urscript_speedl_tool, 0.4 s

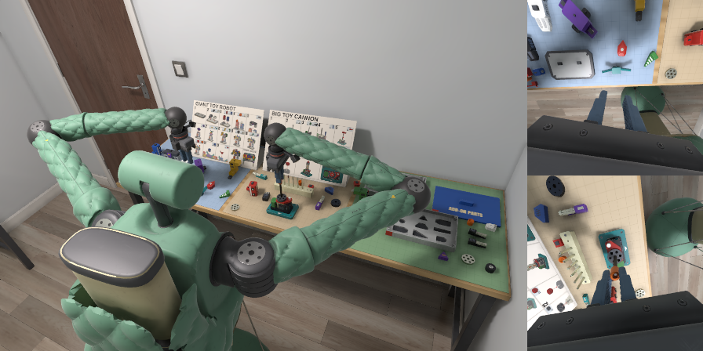R -23 880 1079, 0 100 0, -44 0 -90, 15. L -419 847 1217, 0 100 0, 75 0 -66, 29. Camera 1058, -6 62 78, 99 10 0

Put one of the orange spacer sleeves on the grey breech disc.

speedl(in_tool([0.002, 0.000, 0.023, 0.00, 0.00, 0.00]), a=5) # right
rq_move(230) # right
speedl(in_tool([-0.004, -0.019, 0.006, -0.02, 0.02, -0.02]), a=5) # left
rq_move(188) # left
